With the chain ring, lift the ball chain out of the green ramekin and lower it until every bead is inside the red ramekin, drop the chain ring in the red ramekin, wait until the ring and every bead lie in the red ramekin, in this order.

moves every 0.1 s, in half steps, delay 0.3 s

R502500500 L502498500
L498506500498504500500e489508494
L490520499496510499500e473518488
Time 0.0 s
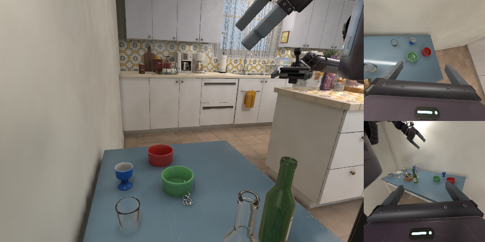C518 R607519453437511423423504563110e726515497 L530493357443574536511463592110e636447296

L480538501492518501500e459514488
L470556500488526500500e445504492
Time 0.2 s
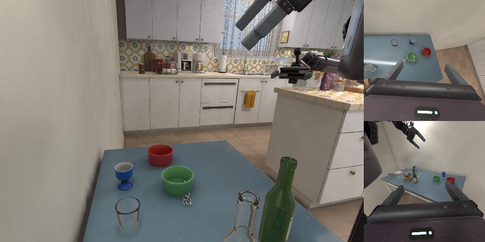C518 R607519453437511423423504563110e726515497 L530493357444574536511464592110e636447296

L466568499484530498500
L467572502484532498460
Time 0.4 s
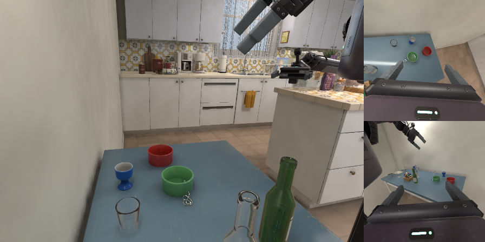C518 R607519453437511423423504563110e726515497 L529495357445575537514465592110e633449295

L469572502484532500460
L471570502484532500460
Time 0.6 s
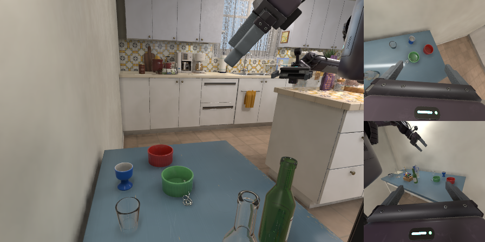C518 R607519453437511423423504563110e726515497 L525501357449577539523469592110e627450294

L476572501484532500460
L478574501484534500460
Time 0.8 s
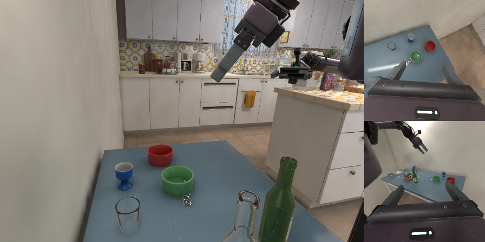C518 R607519453437511423423504563110e726515497 L520512357456580540537476590089e619449294

L480574501484534500473
L482574501484532500500
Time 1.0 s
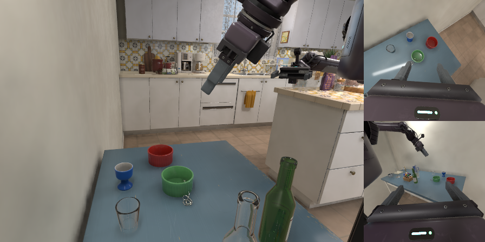C518 R607519453437511423423504563110e726515497 L517520358461583540548481585060e611449294

L484574502484532500500
R504498501 L484574502484532500500
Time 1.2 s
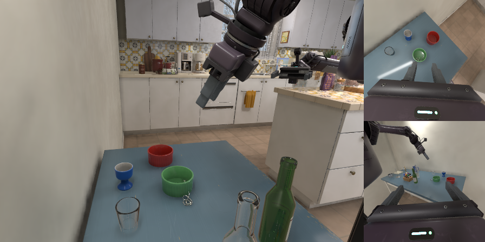C518 R607519453437511423423504563110e726515497 L515527358466585540557485581038e604451295

L486576502484532500500
L490576501484532498500
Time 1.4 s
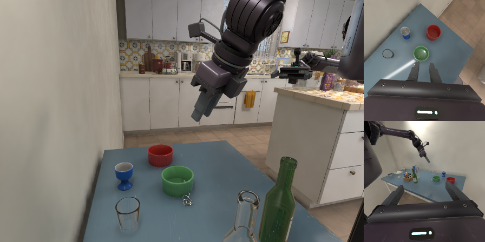C518 R607519453437511423423504563110e726515497 L512538358472588539569490572026e596453296

L492576501484532498500
L494578503484532500500
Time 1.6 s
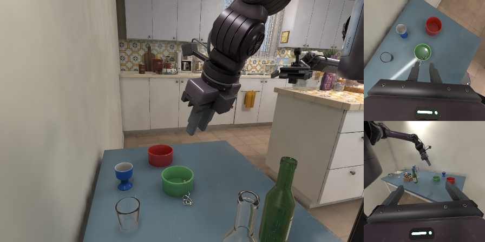C518 R607519453437511423423504563110e726515497 L510546358478590536578494563026e590458298

L494574501488524500500
L496566499494512501500
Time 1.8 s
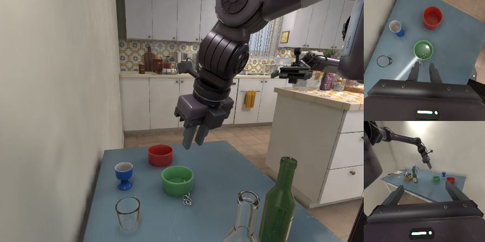C518 R607519453437511423423504563110e726515497 L508555358483593534585496553026e583464300

L500552500496506501500
L500532500
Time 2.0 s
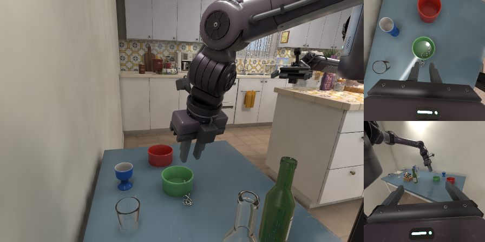C518 R607519453437512423423504563110e726514497 L507562358486594531590498544026e578471302

L500514500
L502504500
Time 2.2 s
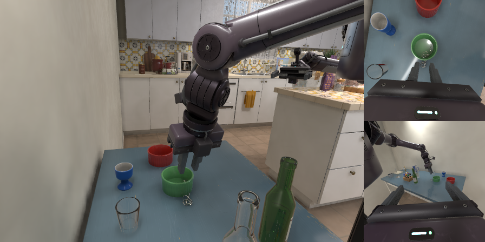C518 R607519453437511423423504563110e726514497 L507572358488595529592499539026e576476304

hold
hold
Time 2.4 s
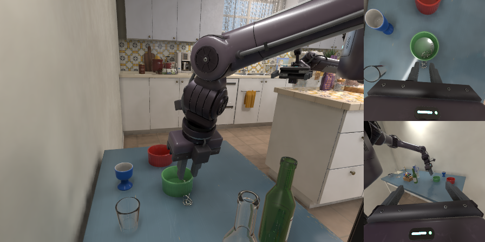C518 R607519453437511423423504563110e726514497 L506575358488595528592500538026e575478305

hold
hold
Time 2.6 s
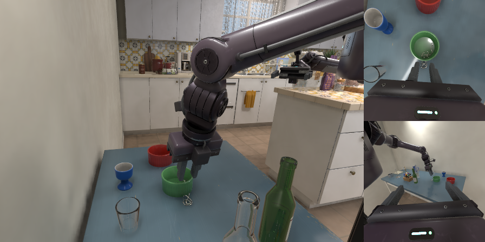C518 R607519453437511423423504563110e726514497 L506575358488595528592500539026e575479305

L504496501
L504494501
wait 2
L502502502500500500505
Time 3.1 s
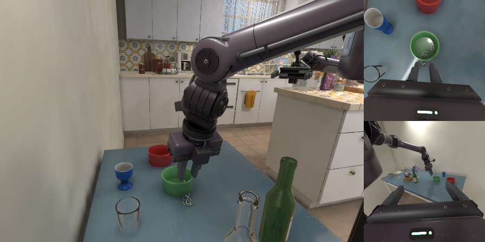C518 R607519453437511423423504563110e726514497 L506575358488595528592500539026e575478305

L502516500492500497500
L504532501483500494500
